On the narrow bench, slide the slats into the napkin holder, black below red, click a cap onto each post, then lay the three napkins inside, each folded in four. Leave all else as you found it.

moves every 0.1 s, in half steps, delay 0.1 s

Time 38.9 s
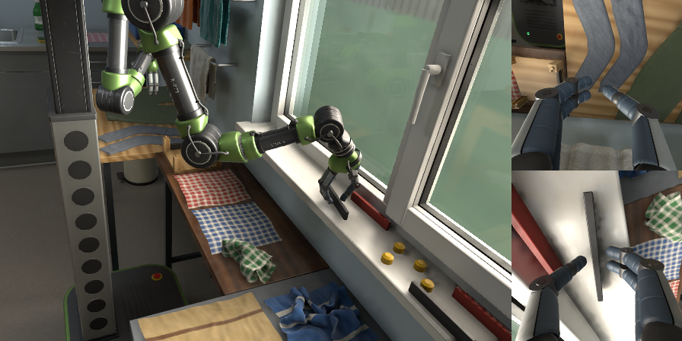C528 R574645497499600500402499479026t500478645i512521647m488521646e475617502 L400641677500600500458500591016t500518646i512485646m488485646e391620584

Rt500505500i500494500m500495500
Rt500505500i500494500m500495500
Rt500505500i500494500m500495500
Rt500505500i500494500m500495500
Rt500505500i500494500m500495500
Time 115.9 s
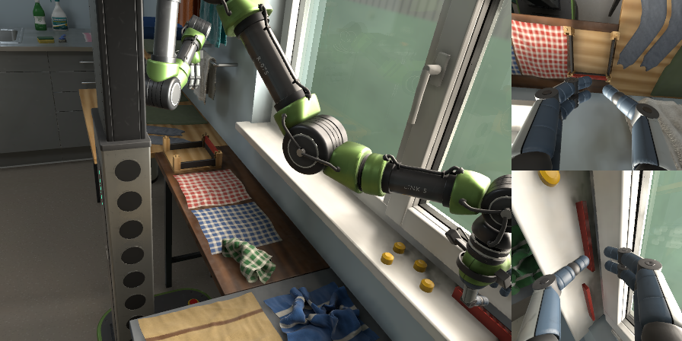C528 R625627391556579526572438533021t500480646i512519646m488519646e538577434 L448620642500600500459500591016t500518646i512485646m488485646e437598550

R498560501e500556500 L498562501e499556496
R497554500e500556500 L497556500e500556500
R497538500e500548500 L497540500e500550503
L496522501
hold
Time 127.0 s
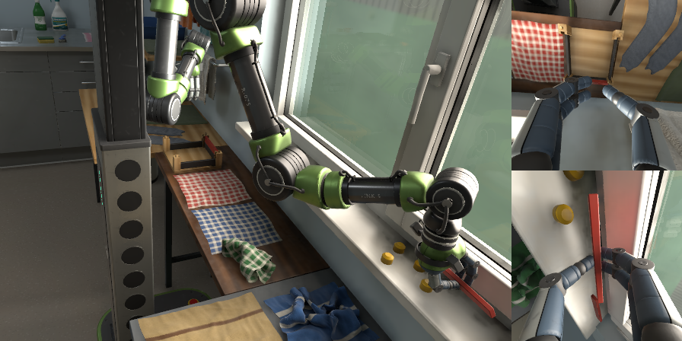C528 R616632405566573516568432528003t500490644i512511646m488510646e525602446 L448631642500600500459500591016t500518646i512485646m488485646e437611550

R420472613503524470500
R422480626506520475500
R428486634508514481500
R431492637510512487500
R433498638514510492500
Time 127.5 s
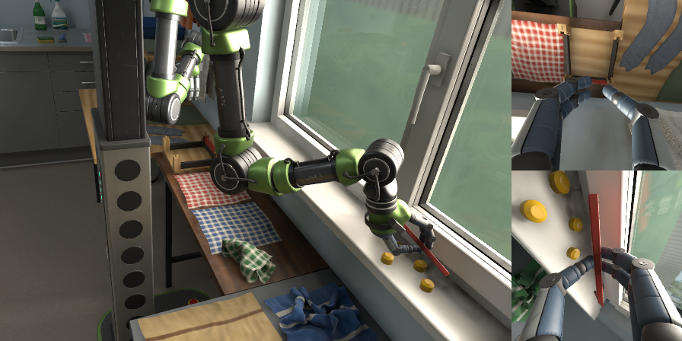C528 R602627427580560507558420517003t500490644i512511646m488510646e501612464 L448631643500600500459500591016t500518646i512485646m488485646e437611550

R433502638515508496500
R432504636514508499500
R432506636514506502500
R431508635515506506500
R428510634516506508500
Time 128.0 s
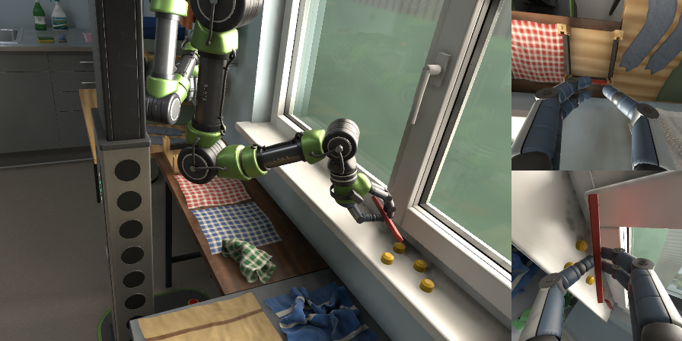C528 R589627454581558506557418506003t500490644i512511646m488510646e479613474 L448631643500600500459500591016t500518646i512485646m488485646e437611550

R426512631516508511500
R422514629514510512500t500527484i500476487m500475487
R421518627514512515500
R418520627513516518500
R419520626512520519500
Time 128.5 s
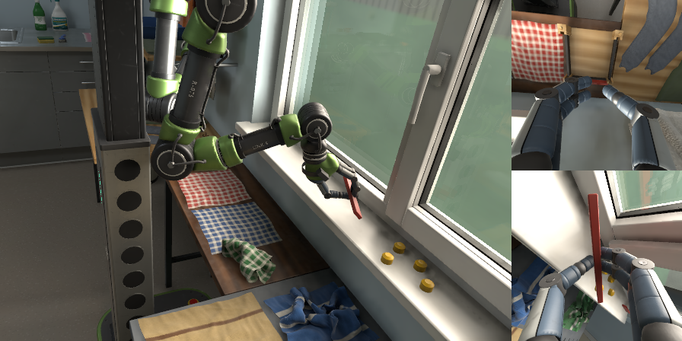C528 R574630480577563506564423494003t500490644i512511646m488510646e462610471 L448631643500600500459500591016t500518646i512485646m488485646e437611550

R421520627509522518500
R419520629508526517500
R425520624506528515500
R444514592506522511500
hold
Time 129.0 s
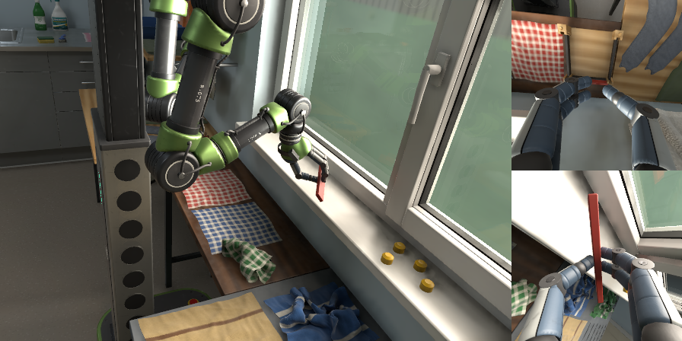C528 R558634504570571497569431479003t500490644i512511646m488510646e463609456 L448631643500600500459500591016t500518646i512485646m488485646e437611550

hold
hold
R498500501
hold
R495500506501502502500
R477504540504510505500
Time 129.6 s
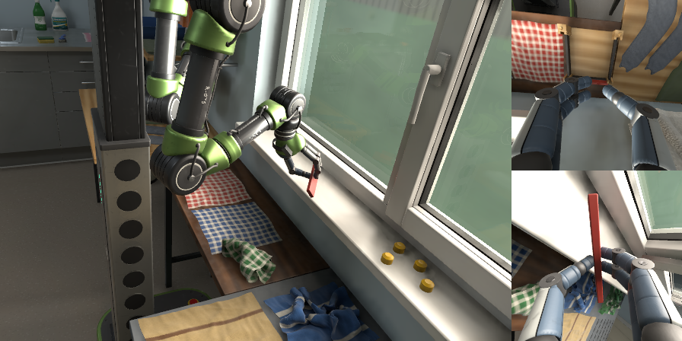C528 R556635508568573495570433476003t500490644i512511646m488510646e467610454 L448631643500600500459500591016t500518646i512485646m488485646e437611550

R455506579506520508500
R433510611509528508500
R421510625510532510500
R415508627511534512500
R409508626512532513500
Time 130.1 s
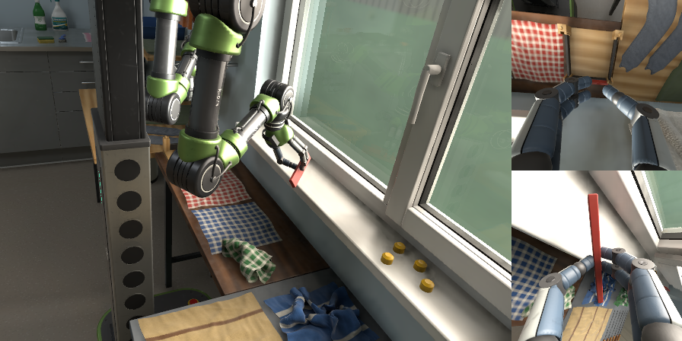C528 R546637525564576489568437463003t500490644i512511646m488510646e477611455 L448631643500600500459500591016t500518646i512485646m488485646e437611550

R406506621512532513500
R402506619514530515500
R399504616514528515500
R398504614515526516500
R396504611513526518500
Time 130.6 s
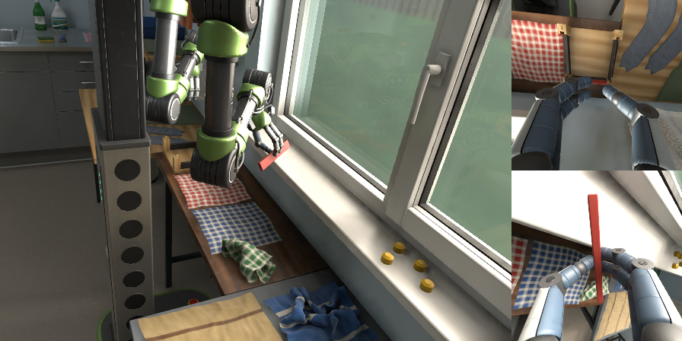C528 R527638548554582482563447444003t500490644i512511646m488510646e487613469 L448631643500600500459500591016t500518646i512485646m488485646e437611550

R393504608514524519500t500526485i500476487
R392506606513524520500
R391506605513522520500
R391508605513522520500
R391510602511522522500
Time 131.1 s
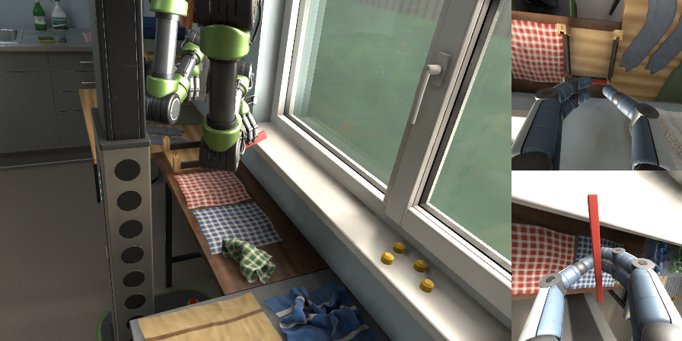C528 R506640570540590481559459430003t500490644i512511646m488510646e489612485 L448631643500600500459500591016t500518646i512485646m488485646e437611550

R391514602512520523500
R394518602511520524500
R398524604511518524500
R407534605512518526500
R418550607514518525500
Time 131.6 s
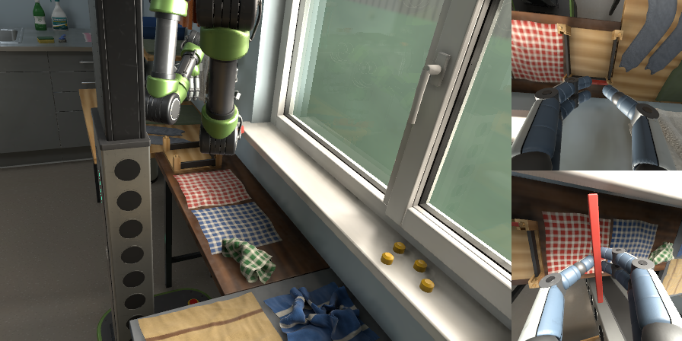C528 R484643590524596483553473420003t500490644i512511646m488510646e486609501 L448631643500600500459500591016t500518646i512485646m488485646e437611550

R435568604514518525500
R460582593513516520500
R483590578510514517500
R504584555510512513500
R514570535508510507500
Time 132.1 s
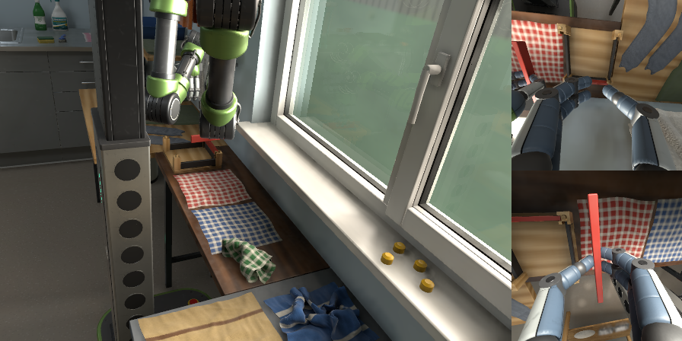C528 R473657609508599487547485413003t500490644i512511646m488510646e484603514 L448631643500600500459500591016t500518646i512485646m488485646e437611550

R515546516
hold
R504508499503500500500
hold
hold
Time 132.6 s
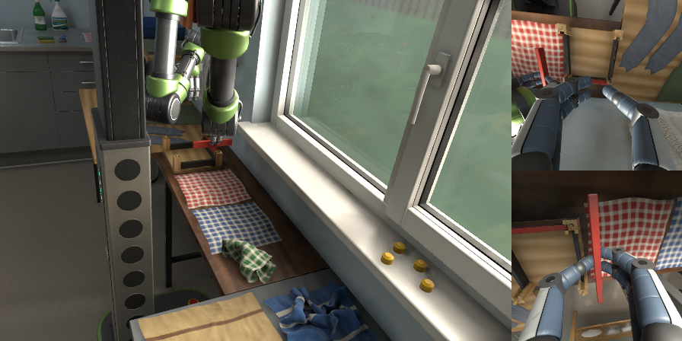C528 R475665613505599490544489411003t500490644i512511646m488510646e485602517 L448631643500600500459500591016t500518646i512485646m488485646e437611550

hold
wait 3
R501500494t500526486i500475486m500475486
hold
hold
hold
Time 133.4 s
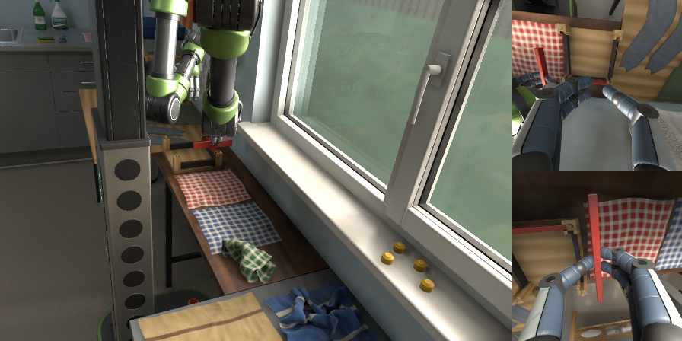C528 R475665613505599490544489411003t500490644i512511646m488510646e485602516 L448631643500600500459500591016t500518646i512485646m488485646e437611550

hold
R499498498 B499503500
B498511500
B495522500
B492534501
B489544501
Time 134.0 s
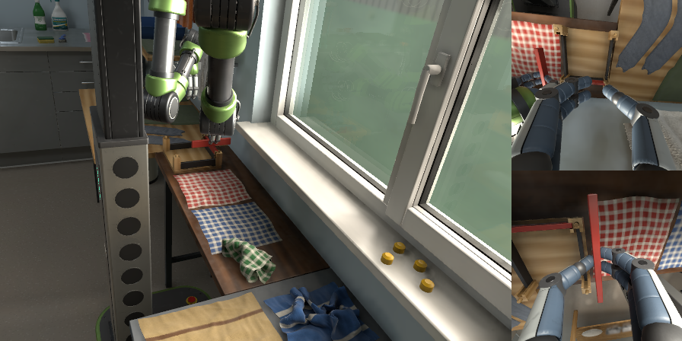C528 R473665616505599491544490411003t500490644i512511646m488510646e483602520 L445631647500600500459499591016t500518646i512485646m488485646e435611553

B488552501
B487556501
B487557501
B487555501
B488551501
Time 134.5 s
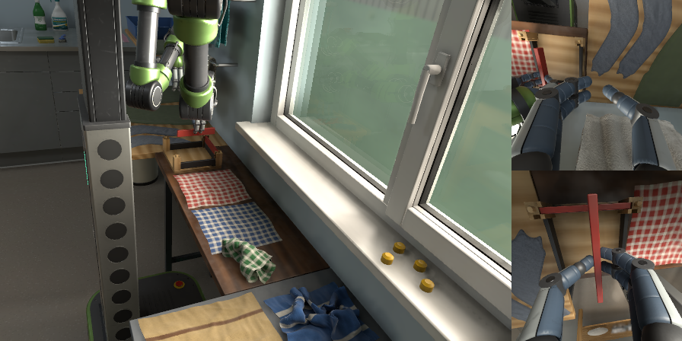C528 R454665640505599490545489411003t500490644i512511646m488510646e466602541 L426632671500600500459500591016t500518646i512485646m488485646e418611575

B489545501
B492536501
B494525501
B497513501
hold
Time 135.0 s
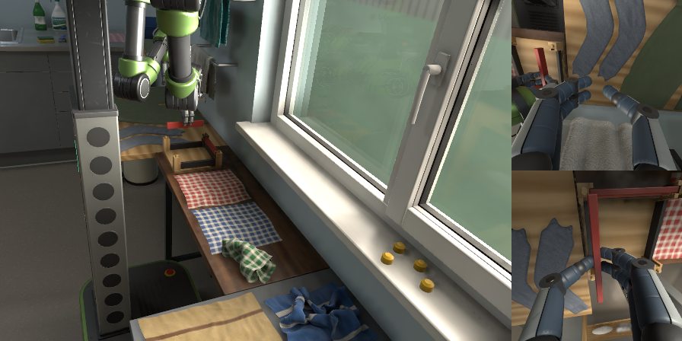C528 R441666656506599490545488411003t500490644i512511646m488510646e453602558 L413632686500600500458500591016t500518646i512485646m488485646e404611592

hold
hold
hold
hold
hold
